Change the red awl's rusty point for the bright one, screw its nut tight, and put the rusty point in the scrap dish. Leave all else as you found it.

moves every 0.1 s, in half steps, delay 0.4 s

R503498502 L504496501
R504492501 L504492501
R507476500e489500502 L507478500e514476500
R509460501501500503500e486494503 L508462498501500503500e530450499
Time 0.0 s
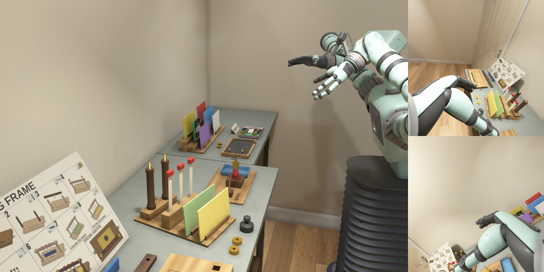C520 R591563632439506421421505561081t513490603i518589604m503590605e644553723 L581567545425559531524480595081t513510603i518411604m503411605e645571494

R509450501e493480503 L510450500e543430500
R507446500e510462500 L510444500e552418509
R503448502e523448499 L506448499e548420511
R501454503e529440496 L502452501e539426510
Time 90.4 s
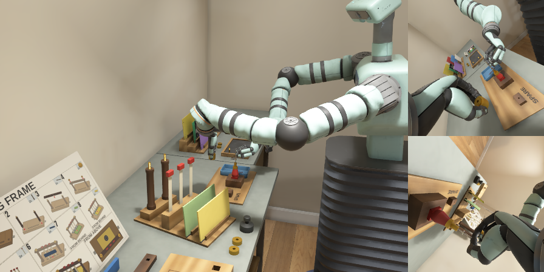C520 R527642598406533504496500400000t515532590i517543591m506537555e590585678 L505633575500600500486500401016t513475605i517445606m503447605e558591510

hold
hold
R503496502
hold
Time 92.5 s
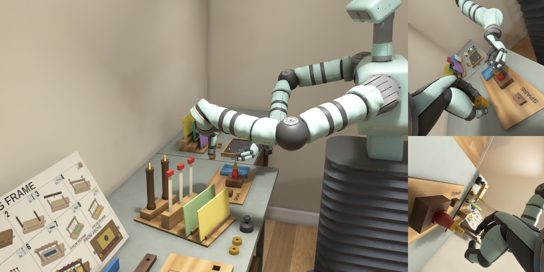C520 R527644598406533504496500400008t514525591i515554592m506537561e590588678 L505633575500600500486500401016t513475605i517445606m503447605e558591510

R557508495500504490500 L531488529500428500500e513488470
R556524497498506484500 L532488531500422500500e508488481
R546540497500506483500 L531488533500422500500
R529540496498506484500 L531490533501422498500
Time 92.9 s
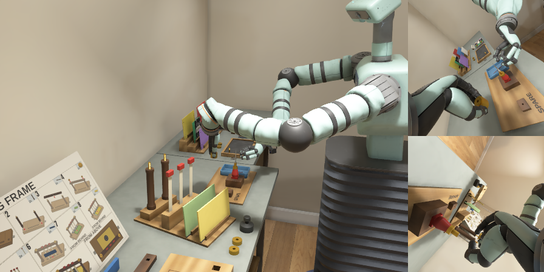C520 R532643598406533504496500400008t514525591i515554592m505537562e590586679 L507632577500600500509500400016t513475605i517445606m503447605e560590505

R513530499498504489500 L530492530503422499500
R504516501e500506493 L530494530502420501500
R502506501e497498493 L530498530500420500500
Re497498498 L530500530500420500500
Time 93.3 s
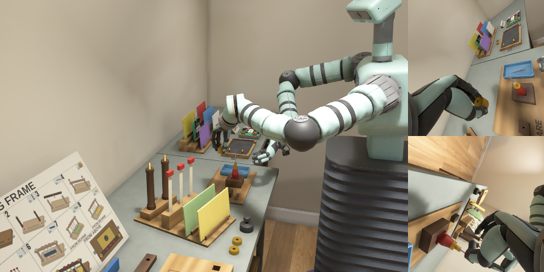C520 R543649597410542508492501400008t514525591i515554592m505537562e591590680 L514630584500600499561500421016t514475605i517445606m503447605e562587500

L530500530500420500500
L527502528498426499500
L524502526498436499500
L523504520498450499500
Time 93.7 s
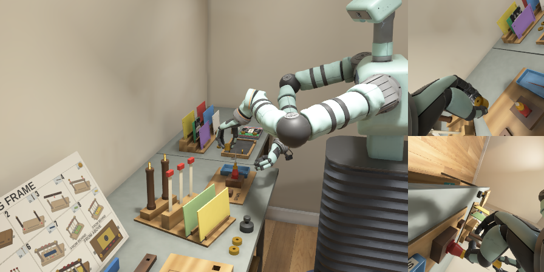C520 R545654597412547509490500400008t514525591i515554592m505537562e592593678 L520630590500600501595500469016t514475605i517445606m503447605e558587509

L520508516498466499500
L514506512500480500500
hold
L504498501
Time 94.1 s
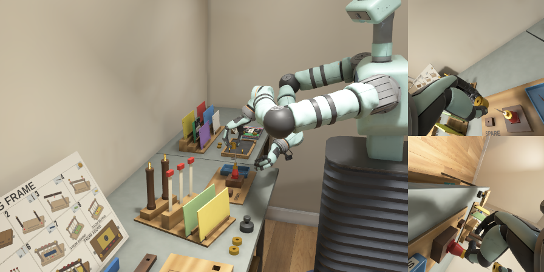C520 R545654597412547509490500400008t514525591i515554592m505537562e591593678 L525631596500600501597500523016t514475605i517445606m503447605e552586526

hold
hold
Rt500500501i500501502
Rt500495507i499508509m499501510
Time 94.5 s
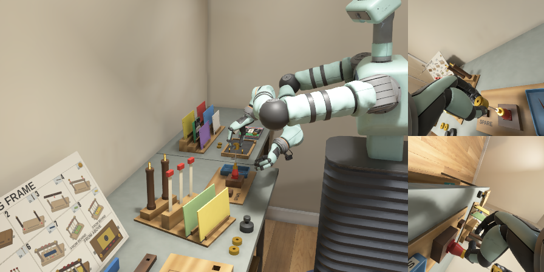C520 R545654597412547509490500400008t514525591i515554592m505537562e591593678 L528633599500600500592500540016t514475605i517445606m503447605e550584533

Rt500482513i500521513m498509527
Rt500472512i502529510m498532539
Rt500472506i504524503m499550531
Rt498481500m500538515
Ri502506499m500522502
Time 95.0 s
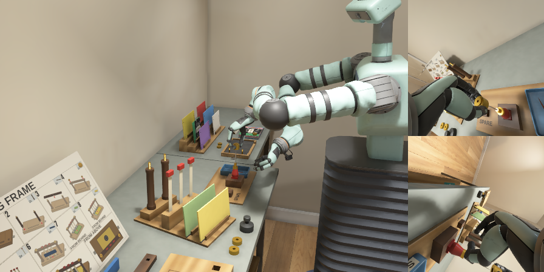C520 R545654597412547509490500400014t514522595i514559598m505536568e592593678 L528633599500600500592500539016t514475605i517445606m503447605e550584533

Rm500510500
hold
Ri500498501m501500500
Rt500506501i500490501m500492499 L502502501
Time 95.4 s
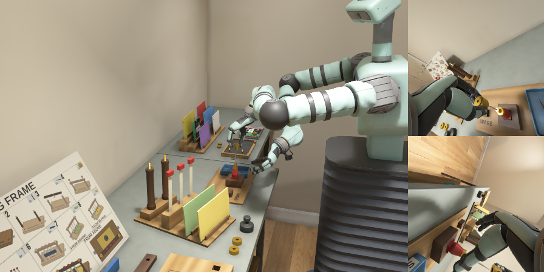C520 R545654597412547509490500400080t513491604i518587605m503582606e591593678 L528633598500600500592500539016t514475605i517445606m503447605e550584533

Rt500511501i500486501m500489499 L503510502500498500500
Rt500513501i500488500m500488500 L503518502
Rt500512500i500489500m500487500 L503520502
Rt500512500i500495500m500489500 L502520501
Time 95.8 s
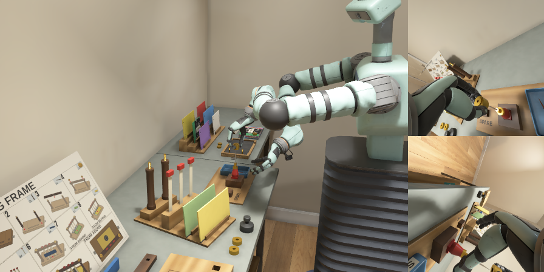C520 R545654597412547509490500400081t513490603i518588605m504587605e591593678 L528633598500600500592500539016t514475605i517445606m503447605e550584533

Rt500505500i500495500m500495500 L503522499
R497500501t500505500i500496500m500497500 L503526499
R487506501t500504500i500497500m500499500 L500530500499500502500e509532504
R470514501t501517498i500490499m500494499 L500528500
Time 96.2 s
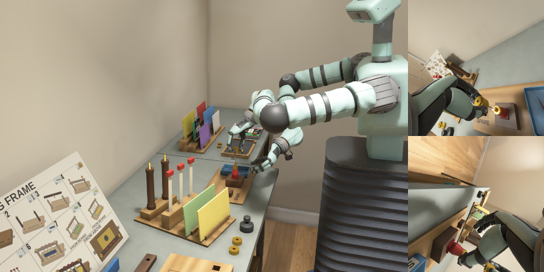C520 R545654597412547509490500400054t513505605i518572605m504572605e591593678 L528637599500600500591500540016t514475605i517445606m503447605e551587534

R453522505t500502500i500498500m500499500 L503520499
R451524505i500501500 L503514499500500500500
R459518503 L503512499
R471512504 L503512499
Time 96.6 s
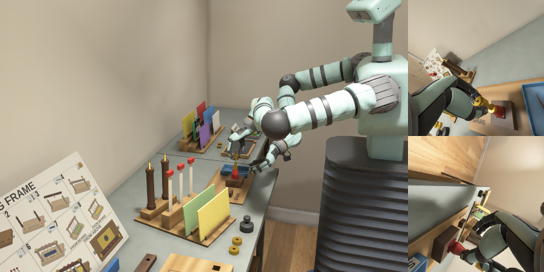C520 R542655597412547509490500400043t513512605i518567605m504567605e591593678 L528644599500600500591500540016t514475605i517445606m503447605e552592534

R479510503 L502510501
R487506501t500499500 L502504501
hold
hold
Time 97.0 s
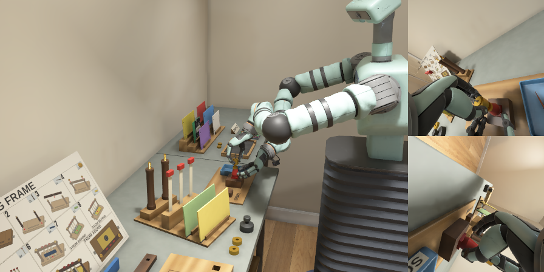C520 R532661598412547509490500400040t513513605i518566605m504566605e591596674 L528648599500600500591500540016t514475605i517445606m503447605e553595534

Rt500502500i500499500m500499500
Rt500513500i500489501m500489501
Ri500490501m500490502
Ri500489500m500489501
Rt500508499i500492499m500490499
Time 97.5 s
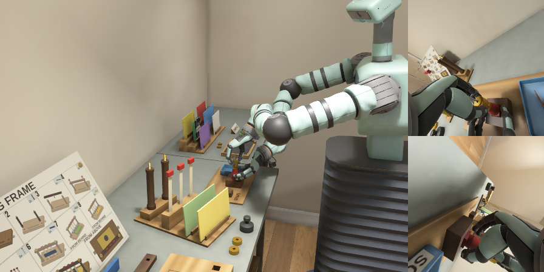C520 R529662598412547509490500400041t513512605i518566605m504566605e591597673 L528650599500600500592500540016t514475605i517445606m503447605e553596534

Rt500511498i500493499m500491498 L504500501
Rt500515497i500490498m500487496
Rt501519495i499487496m500485494
Rt500521494
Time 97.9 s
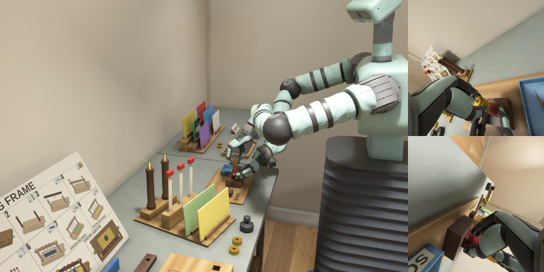C520 R529662598412547509490500400022t513521605i518556606m504556607e592597673 L528650599500600500592501540016t514475605i517445606m503447605e553596534

Rt500523493m501486494
Rt500525493i500490497
Rt500527492
hold
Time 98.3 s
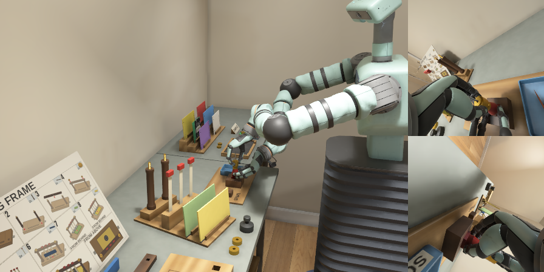C520 R529662598412547509490500400019t513520606i517552606m502552607e591597673 L528650599499600500592501540016t514475605i517445606m503448605e553596534

hold
R500500500
R500504500e497498493
R500506500e497500493
R500508500
L500498500
hold
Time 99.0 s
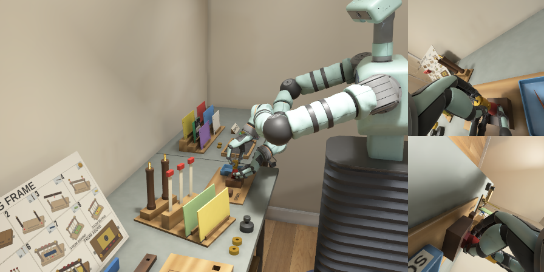C520 R529662598412547509490500400019t513521606i518553606m503553607e592597673 L528650599499600500592501540016t514474605i517445606m503447605e553596534

hold
L500498500500516500500
L500498500500534500500
L500500500500548500500
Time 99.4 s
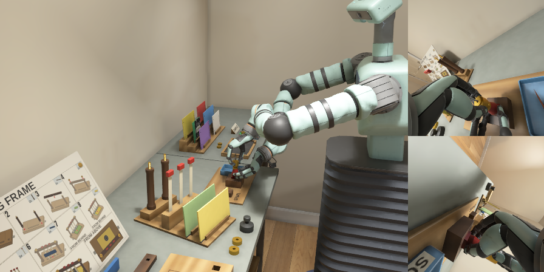C520 R529662598412546509490500401019t511521606i517553606m503553607e591597672 L528650599499600500592501540016t514474605i517445606m503447605e553596534

L500500500500558500500
L500498500501570498500
L499498502501582498500
L500500500500586500500e511472442
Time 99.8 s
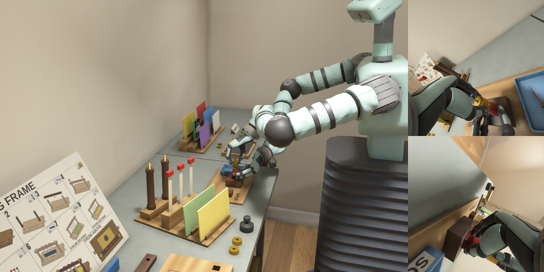C520 R529662598412546509490500401019t511521606i517553606m503553607e591597672 L528650599499600500597501524016t514474605i517445606m503447605e554597531

L500500500500586500500
L501498503501586498500
L501500503501586498500
L502500501501586498500
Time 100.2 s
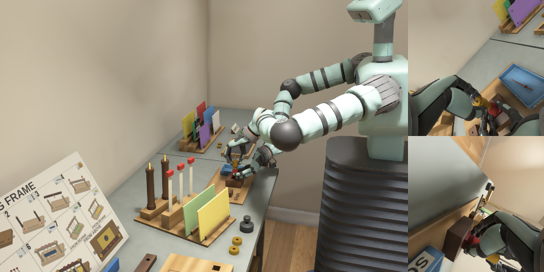C520 R529662598412546509490500401019t511521606i517553606m503553607e591597673 L528650599500600500595500469016t514474605i516445606m503447605e556595519

L502500501501586498500t499500499
L499500502500586500500m500503500
L498498503500586500500t498499499m500504500
L501498503500586500500t499495498m500502500
